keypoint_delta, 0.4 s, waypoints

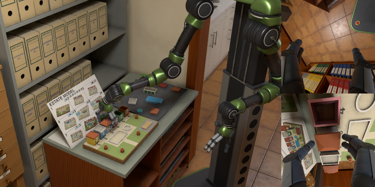R -206 1224 1676, -4 100 -9, 87 -1 -49, 71, tips 0 -45 145, 12 44 147, -12 44 147. L 401 1172 1371, -38 90 -22, 79 43 44, 126, tips 0 75 145, 12 -74 147, -12 -74 147. Base. Camera 2095, 0 52 85, 100 0 0

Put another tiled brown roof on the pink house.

R502431502496499503503499496t500500500i500501500m500500500 B500500500
